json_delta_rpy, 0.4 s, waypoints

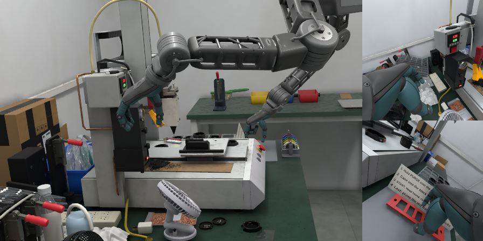R 378 -177 59, 3 3 -100, 88 48 4, 33, tips 15 14 125, 15 80 126, 6 43 74, -10 40 66. L 230 691 368, 16 -29 -94, -88 -48 0, 60, tips 15 -9 125, 21 -84 125, 5 -84 125, -13 -85 122. Base. Camera -518 1485 629, 60 -76 -24, -79 -60 -7

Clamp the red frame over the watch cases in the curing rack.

{"right": {"position": {"x": 5.9, "y": 1.4, "z": -5.6}, "rotation": {"roll": -0.2, "pitch": 0.1, "yaw": -1.8}, "grip": 0.35, "thumb": {"thumb_x": 0.1, "thumb_y": -0.3, "thumb_z": -0.2}, "index": {"index_x": 0.0, "index_y": 0.1, "index_z": 0.0}, "middle": {"middle_x": 0.0, "middle_y": -0.1, "middle_z": 0.0}, "ring": {"ring_x": 0.0, "ring_y": -0.2, "ring_z": -0.7}}, "left": {"position": {"x": 0.0, "y": -0.6, "z": -0.3}, "rotation": {"roll": -0.1, "pitch": 0.0, "yaw": 0.0}, "thumb": {"thumb_x": 0.3, "thumb_y": -0.1, "thumb_z": 0.0}, "index": {"index_x": 0.0, "index_y": -0.2, "index_z": 0.0}, "middle": {"middle_x": 0.0, "middle_y": -0.2, "middle_z": 0.0}, "ring": {"ring_x": -0.1, "ring_y": -0.3, "ring_z": 0.0}}, "base": {"forward": 0.0, "left": 0.1, "turn_left": 0.0}}
